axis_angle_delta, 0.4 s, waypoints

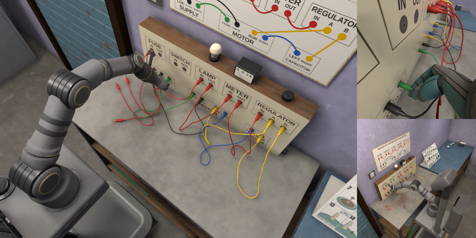R 647 36 874, 53 27 -80, -3 -94 -34, 0, tips 13 30 105, 14 48 106, 5 36 62. Base. Camera 144 -451 1739, 39 32 -86, 62 -78 0

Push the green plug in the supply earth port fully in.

position: 0.8 0.2 0.2; gripper: 0.0; thumb: 0.4 2.6 -1.2; index: 0.5 -2.4 -1.3; middle: 0.0 0.0 -0.3
